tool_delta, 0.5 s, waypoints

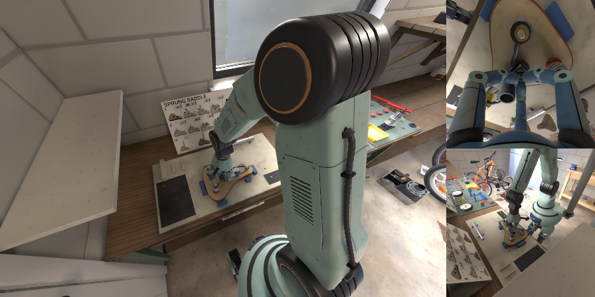R -1 614 348, 0 100 1, -56 0 83, 9, tips 0 -12 132, 12 5 133, -11 7 132. Base. Head -22 51. Camera 709, 0 77 63, 100 0 0

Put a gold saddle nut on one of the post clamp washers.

R499501501500500473504t500499500i501501500m498501500 E500500
